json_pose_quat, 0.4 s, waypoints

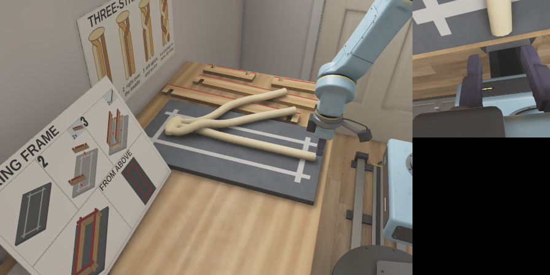R 368 99 77, 0 -1 -100, 0 -100 1, 38. Base. Camera 387 884 687, 27 -74 -62, -94 -35 0
{"arm": {"position": [0.368, 0.099, 0.077], "rotation": [0.003, 1.000, 0.000, 0.000], "gripper": 0.038}, "base": [0.000, 0.000, 0.000]}

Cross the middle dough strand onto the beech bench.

{"arm": {"position": [0.414, 0.088, 0.034], "rotation": [0.001, 1.000, 0.008, -0.003]}}
